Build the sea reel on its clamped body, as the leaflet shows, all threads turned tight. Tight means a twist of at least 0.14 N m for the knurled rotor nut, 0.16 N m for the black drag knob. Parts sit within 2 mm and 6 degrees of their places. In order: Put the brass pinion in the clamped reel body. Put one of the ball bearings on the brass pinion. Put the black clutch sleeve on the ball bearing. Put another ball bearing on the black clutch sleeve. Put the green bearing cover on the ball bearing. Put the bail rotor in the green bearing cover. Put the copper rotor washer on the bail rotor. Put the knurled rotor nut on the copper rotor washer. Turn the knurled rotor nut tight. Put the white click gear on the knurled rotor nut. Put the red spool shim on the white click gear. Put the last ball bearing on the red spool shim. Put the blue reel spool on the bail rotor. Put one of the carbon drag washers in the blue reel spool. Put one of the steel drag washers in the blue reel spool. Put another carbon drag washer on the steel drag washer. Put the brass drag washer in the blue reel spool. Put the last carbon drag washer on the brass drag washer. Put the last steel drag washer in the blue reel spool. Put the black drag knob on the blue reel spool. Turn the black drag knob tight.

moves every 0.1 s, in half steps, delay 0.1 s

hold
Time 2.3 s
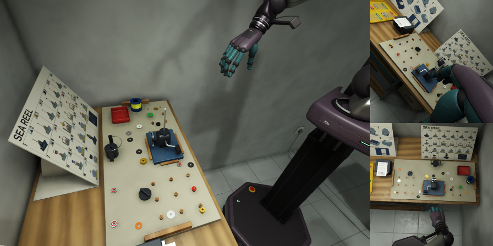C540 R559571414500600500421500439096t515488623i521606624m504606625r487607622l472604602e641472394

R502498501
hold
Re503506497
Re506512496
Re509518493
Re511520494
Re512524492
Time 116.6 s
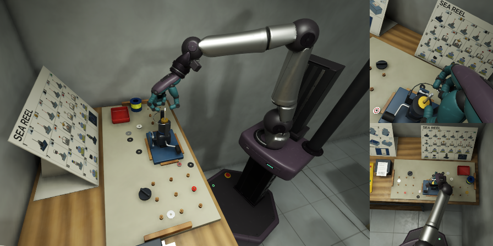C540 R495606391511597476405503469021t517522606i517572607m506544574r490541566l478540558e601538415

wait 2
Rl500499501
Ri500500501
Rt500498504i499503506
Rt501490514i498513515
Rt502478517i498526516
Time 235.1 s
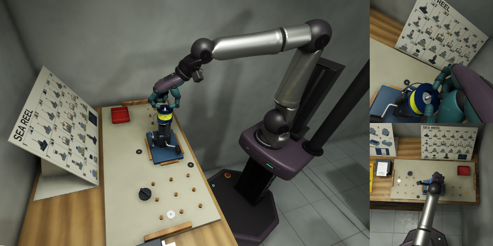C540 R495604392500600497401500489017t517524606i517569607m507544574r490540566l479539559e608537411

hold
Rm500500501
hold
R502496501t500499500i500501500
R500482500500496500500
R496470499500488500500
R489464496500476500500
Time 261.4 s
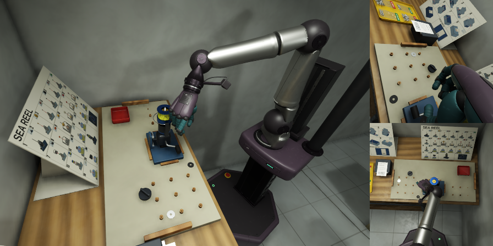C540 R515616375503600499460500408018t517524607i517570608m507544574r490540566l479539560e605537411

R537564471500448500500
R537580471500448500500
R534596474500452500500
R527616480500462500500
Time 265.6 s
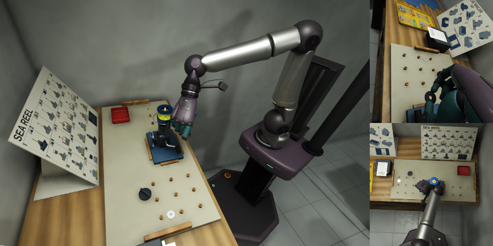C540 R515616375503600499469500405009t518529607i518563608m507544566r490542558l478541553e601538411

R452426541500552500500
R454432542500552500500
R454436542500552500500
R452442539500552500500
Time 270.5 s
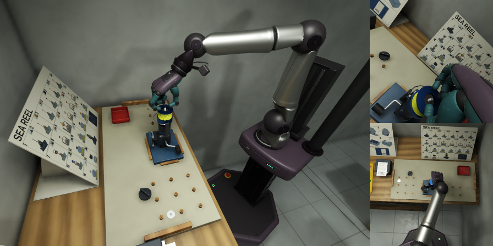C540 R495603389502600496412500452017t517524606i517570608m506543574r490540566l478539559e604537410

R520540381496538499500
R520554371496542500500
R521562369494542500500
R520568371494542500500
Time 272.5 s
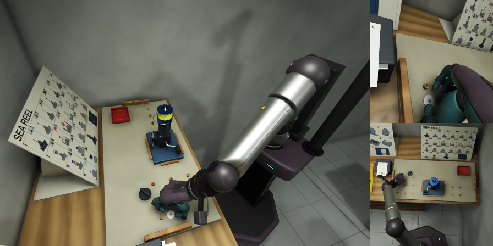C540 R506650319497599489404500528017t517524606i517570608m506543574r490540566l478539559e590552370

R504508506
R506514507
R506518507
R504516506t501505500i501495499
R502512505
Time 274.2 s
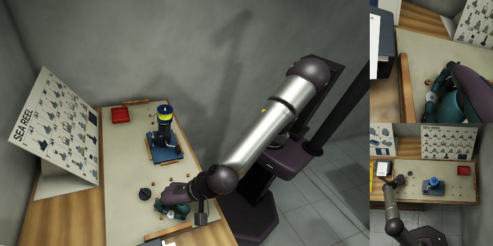C540 R506654320497599488404500528009t518529606i518563608m506543569r490540561l479540555e590552369

R499468513500498500500m500501498r500501498l500501498
R496444526499496502500
R493418551499492502500
R490402575500488500500m500500499r500501499
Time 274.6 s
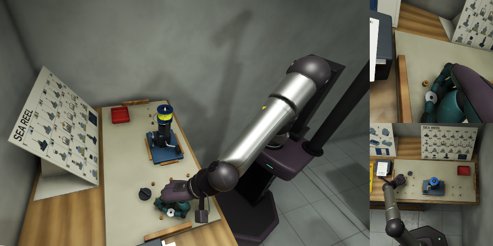C540 R506649322496599488404500527010t518529606i518563608m506544566r490541559l478540553e592549374

R486394596500486500500
R484394608500484500500
R482396613500482500500
R483398616500482500500
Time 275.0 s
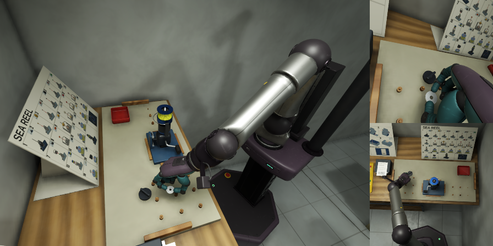C540 R504635333497599488402500521009t518529606i518563608m506544566r490541558l478541553e595543385

R482400618500482500500
R483402620500482500500
R483406622500482500500
R482408624500480500500
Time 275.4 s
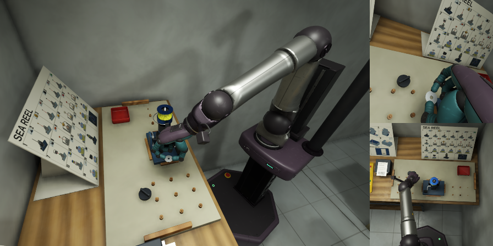C540 R501620351498599488401500512009t518529606i518563608m506544566r490541558l478541553e602539400

R481410626500480500500
R482414628500480500500
R481422632500478500500
R481436632500478500500
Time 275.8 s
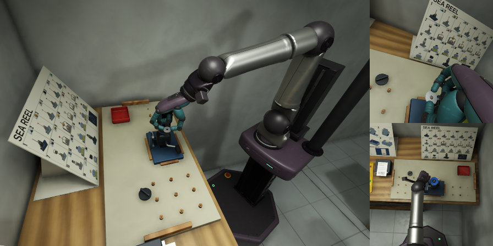C540 R498605372500599487400500500009t518529606i518563608m506544566r490541558l478541553e609537408

R484468612500482500500
R488500586502486501500
R493514551
R496514526
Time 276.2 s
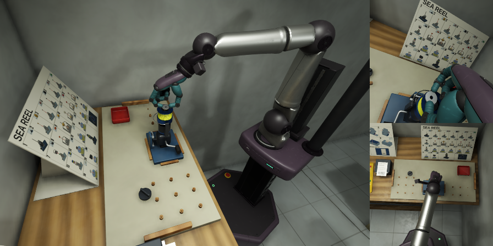C540 R495600389501599488400500491009t518529606i518563608m506544566r490541558l478541553e609537409

hold
hold
hold
hold
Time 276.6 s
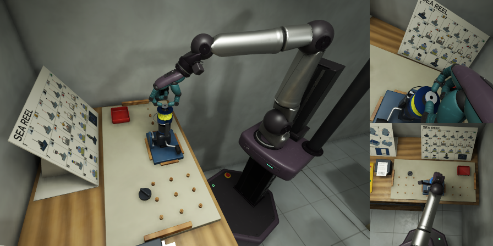C540 R495601391501599488401500490009t518529606i518563608m506544566r490541558l478541553e609537409

R502502501
R502504501
R502506501
R502508501
R502508501
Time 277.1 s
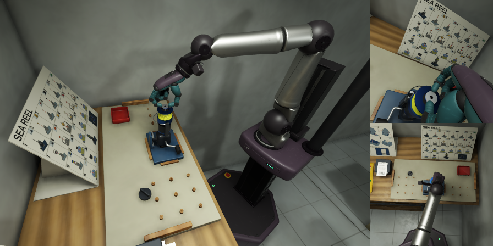C540 R495602391501599488401500490009t518529606i518563608m506544566r490541558l478541553e608537409

R502510501
hold
hold
hold
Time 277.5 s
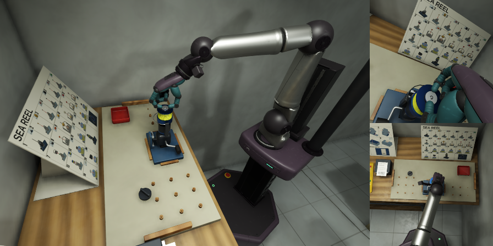C540 R495603391501599488401500490009t518529606i518563608m506544566r490541558l478541553e608537409

hold
R501502503
R501504503t500501499
Ri500499500
Rt500499500i500501500
R502500501t500496500i500503500
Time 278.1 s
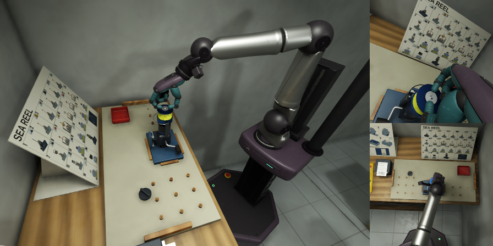C540 R495604391501599488401500490010t518529606i518563608m506544566r490541558l478541553e608537409

Rt499494502i499505500
Rt499496500i499505500m500500503r500500502l500500502
Rm500500506r500499504l501498503
Rm500500506r500500504l501498503
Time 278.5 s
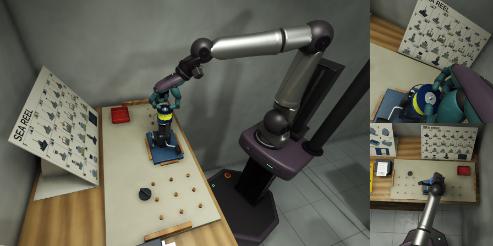C540 R495604391501599488401500490017t517524607i517568608m506544566r490541559l478541553e608537409

Rm500500505r500500504l501499503
Rl500500502
Rm500500502l500500502
Rr500500502l500500502
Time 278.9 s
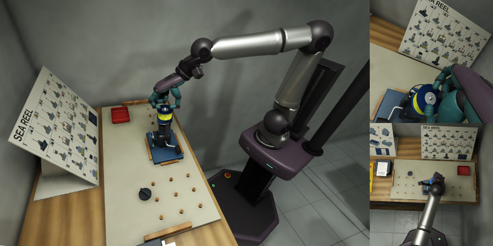C540 R495604391501599488401500490017t517524606i517569608m506544573r490541564l479539558e608537409

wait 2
R502484501r500499501
R502470501
R502458501
R501456503
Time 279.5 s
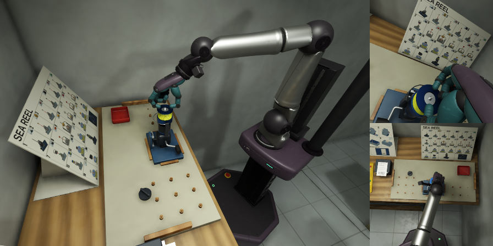C540 R495602391501599488401500490017t517524606i517569608m506544574r490540566l479539559e609537410

R501466503
hold
hold
hold
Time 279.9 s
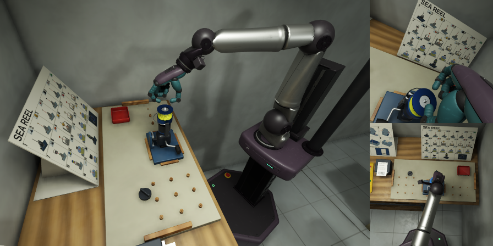C540 R495597391501599488401500490017t517524606i517569608m506544574r490540566l479539559e609537410

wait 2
Rt500500501i500501501m500500501
Rt501495509i500508510m499500512
Rt502482517i502522517m499509532
Rt499470516i506531514m499538547
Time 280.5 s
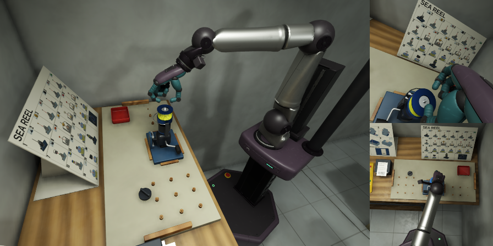C540 R495597391501599488401500490019t517523608i517572611m506543577r490540566l479539559e609537410

Rt498470508i504527505m501560538
Rt499481501i504513500m501553519
Rt498492499i503504499m501527502
Rt499497499m501510499
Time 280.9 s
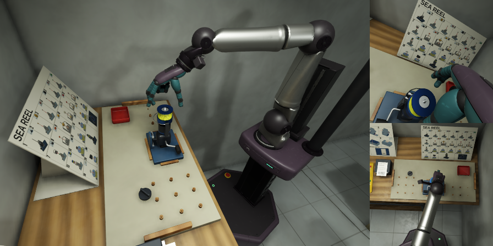C540 R495597391501599488401500490096t517490624i522605624m506601626r490540566l479539559e609537410

hold
R501494498t499511501i500486501m500489500
R500486496499498502500t500516501m500488500
R499482487499492502500t500515501i500487500m500488500
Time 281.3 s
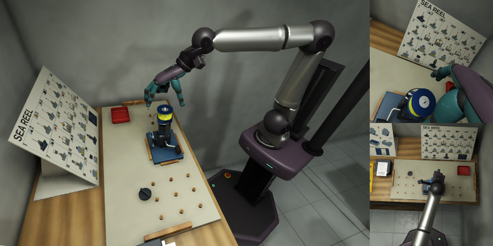C540 R495596391501599488401500490090t515494624i524597626m506599625r490540566l479539559e609537410

R496484473500486500500t500511500i500490500m500488500
R493494458502480501500t500513500i500488500m500488500
R489504444503476499500t500513500i500488500m500488500
R488514437504474501500t500511500i500489500m500488500
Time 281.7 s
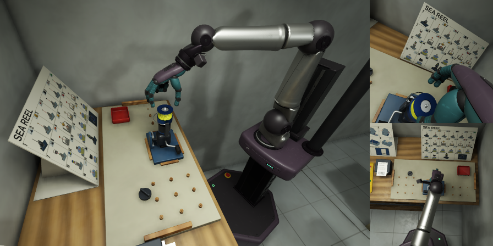C540 R494595386502599489402500483057t515511625i523582626m506584625r490540566l479539559e607537409

R487522435504472501500t500509500i500488500m500488500
R487528433504470501500t500509500i500488500m500488500
R487532435504470501500t500509500i500494500m500489500
R487536433504470501500t500508500i500494500m500495500
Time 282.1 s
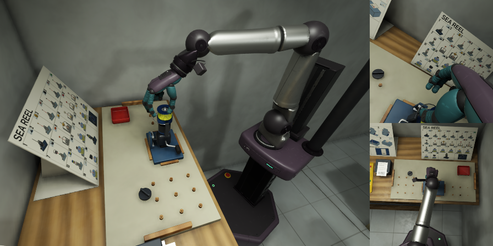C540 R492597377503600491405500470034t515521625i524569626m506571625r490540566l479539559e603538407

R487538433503470503500t500504500m500496500
R487538433503470503500t500500499i500498500
R487540433503470503500t500505499i500497499m500496499r500500498l500500499
R487540433503470503500t500502500i500500499m500499500r499500500l500500501
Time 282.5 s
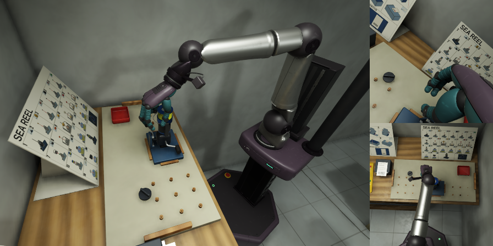C540 R490604366503600494412500453022t515528624i524564626m506564626r490540566l479539559e595539404

R487542433503470503500l500500501
R487544435503470503500i500501500r500500501l500500501
R487544435501470503500
R489548435501472503500i500500501
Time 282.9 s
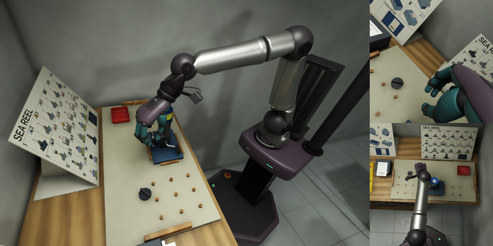C540 R488610356502600496419500441019t515530624i524564625m506563625r490540566l478539560e590541402

R489548434501472503500
R489552435503472503500
R489554435503472503500
R489556440503472503500
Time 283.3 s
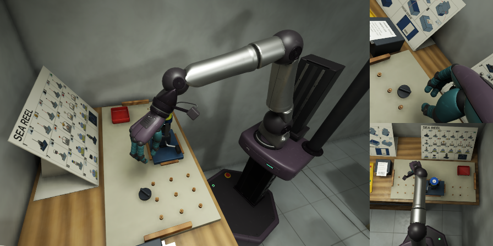C540 R486617346502600498429500429019t515530624i524564626m506563625r490540566l478539560e582544400

R489560444501476503500
R491558456501480503500
R495554468499486502500
R496548481499490502500
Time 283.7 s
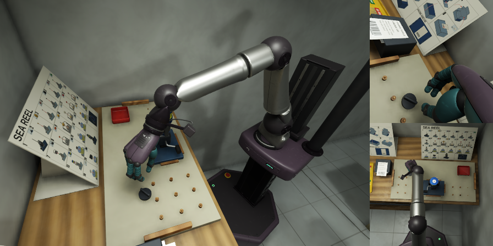C540 R484628336501600500440500420019t515530624i524564626m506563625r490540566l478539560e573549396

R499540491
R501538498
R502538501
R502536501
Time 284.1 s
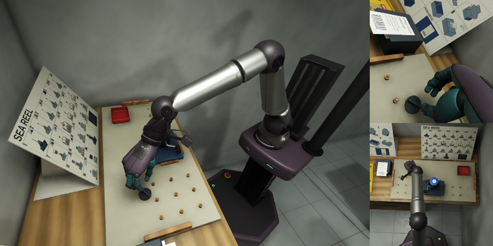C540 R483634335500600500443500418019t515530624i524564626m506563625r490540566l478539560e570551396

R502532501
R502522501
R501512503
hold
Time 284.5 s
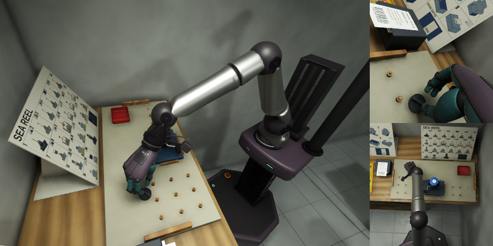C540 R484639335500600499443500418019t515530624i524564626m506563625r490540566l478539560e569552396

hold
hold
R503508503500494500500
R503516503500490500500
R503526503500488500500
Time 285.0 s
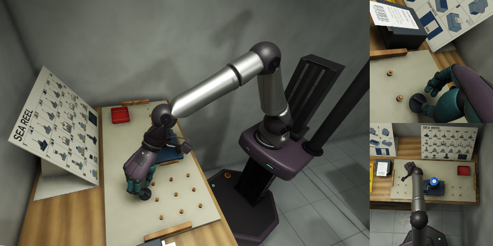C540 R484640335500600499444499417019t515530624i524564626m506563625r490540566l478539560e568552396

R503528503500488500500
R501526503
R501520503t500505500i500494500m500495500
R502514501
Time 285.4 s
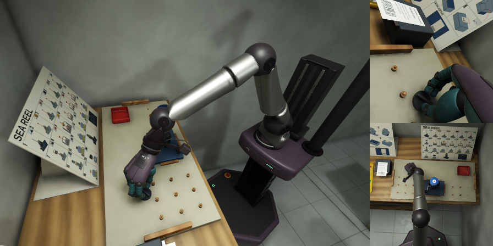C540 R484644335500600500449500414019t515530624i524564626m506563626r490540566l478539560e565554397

R502510501t500505500i500494500m500494500
Rt500505500i500493500m500494500
Rt500505500i500494500m500494500
Rt500501500i500496500m500494500
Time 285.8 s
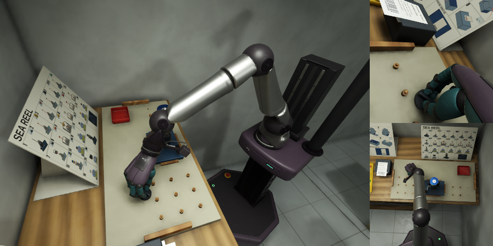C540 R484646335500600500449500414007t515535625i524557626m506557626r490540566l478539560e565555397

Rt500504498i499497498m500498498
Rt501509497i499495498m499497498r500500498l501500498
Rt501515495i499494497m499496497r500500497
Rl501500497
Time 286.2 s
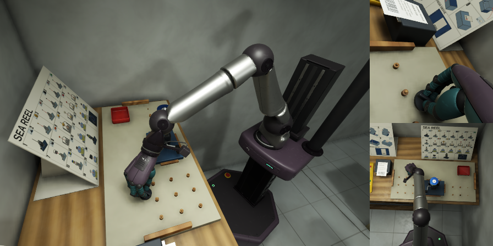C540 R484646335500600500449500414004t515536624i524555626m506555626r490540565l479539559e565555397

Rr500500497l501500497
R502496501t502512496m500494497r500500497
R502478501r500500497l501500497
R503456503
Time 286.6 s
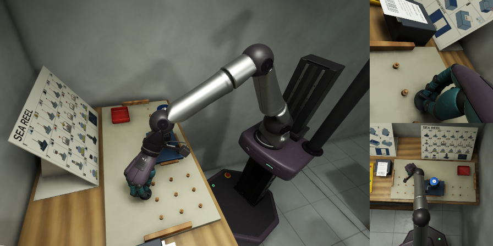C540 R484646335500600500449500414004t515536624i525555626m506555625r490540562l479539556e565555397

R505422515500504500500i498493498r500500497l500500498
R507398531500510500500
R512384552500520500500r500501497l500501498
R516382570500528500500
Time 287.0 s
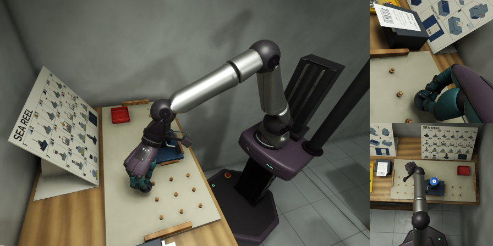C540 R484632339500600500445500416004t515536624i524554626m506555625r491540558l479539553e572550399

R519386584500534500500
R520390593500536500500
R521394600500538500500r499501499l500501499
R522398603500540500500
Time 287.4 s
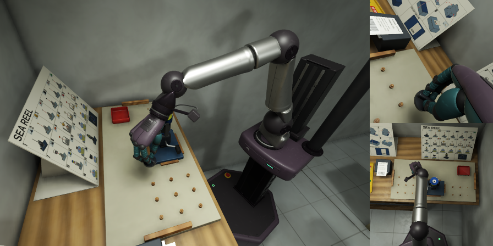C540 R487617350500600499433499426004t515536624i524554626m506555625r491541557l479540552e581544402

R523402607500542500500
R524406610500542500500
R524410615501544498500r500502499l500501500
R523414616501544498500
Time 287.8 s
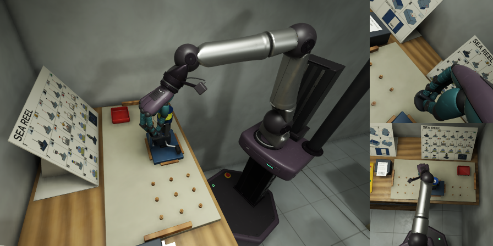C540 R490601368499600499417499445004t515536624i524554626m506555625r490542556l479541551e597539407

R525424619501546498500
R525442619500546500500
R522476599502538501500
R517508573502528501500
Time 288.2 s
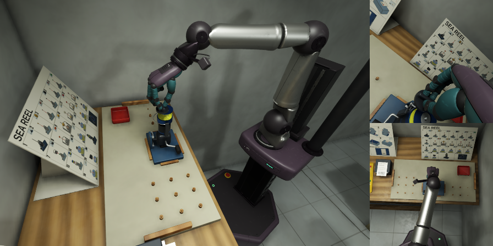C540 R494591386500600499406499466004t515536624i524554626m506555625r490543556l478542551e606537409

R509520542
R505516521500508500500
hold
hold
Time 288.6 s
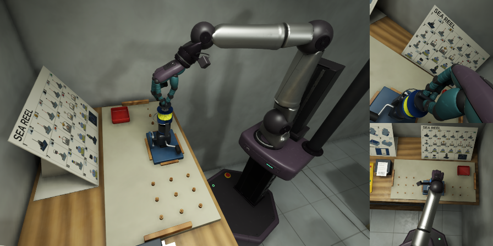C540 R495594391499600500404499473004t515536624i524554626m506555625r490543556l478542551e608537410

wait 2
R501502503498500499500
R501506503494500500500
R500508504
R501510503
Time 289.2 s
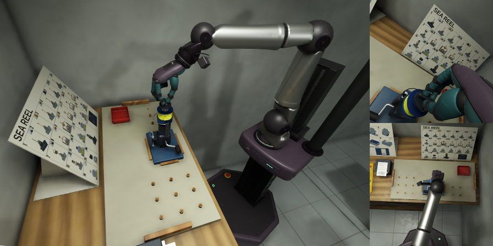C540 R495594391500600498404499473004t515536624i524554626m506555625r490543556l478542551e608537410

R501510503
R501508503
R501506503
hold
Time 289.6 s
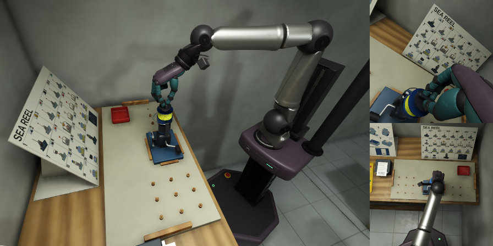C540 R495596391500600497404499473004t515536624i524554626m506555625r490543556l478542551e608537410

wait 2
R501502503
R501502503500502500500
R501502503500516500500
R501502503500532500500
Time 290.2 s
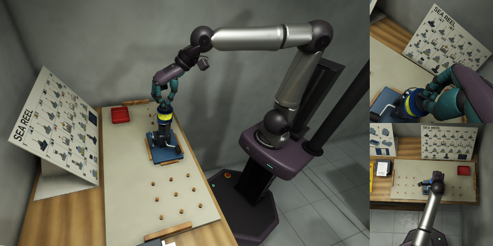C540 R495596391499600497404499474004t515536624i524554626m507555625r490543556l478542551e608537410

R503502503500544500500
R503502503500552500500
R503502503500554500500
R503502503500554500500
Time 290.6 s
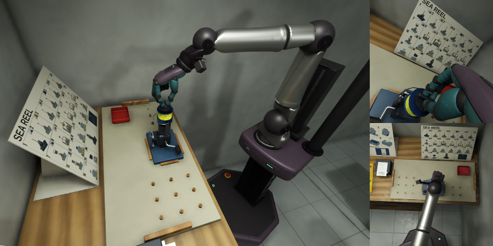C540 R495596392499600497400499495004t515536624i524554626m507555625r490543556l478542551e610537410

R504502501500554500500
R504502501500556500500
R504502501500556500500
R504502501500556500500
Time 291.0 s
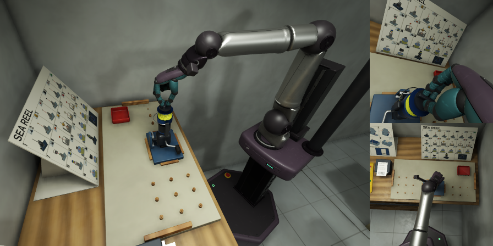C540 R495596392498600497402499520004t515536624i524554626m507555625r490543556l478542551e610537409

R504502501500554500500
R504502501500556500500
R504502501500556500500
R504502501500552500500
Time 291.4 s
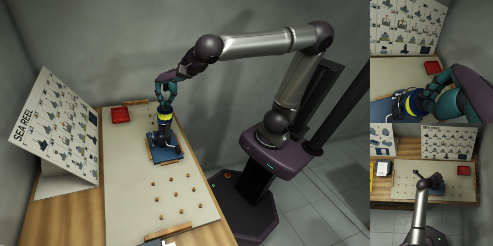C540 R495596392497600498414499551004t515536624i524554626m507555625r490543556l478542551e606537407

R504498501500538500500
R503494503500524500500
hold
hold
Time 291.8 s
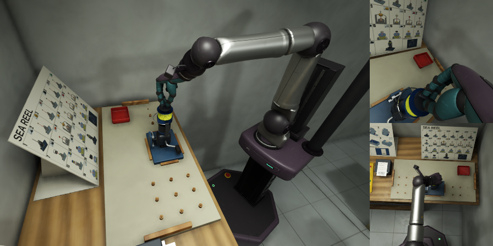C540 R495596392497600498425499567004t515536624i524554626m507555625r490543556l478542551e603538405

hold
Rt503513496
hold
hold
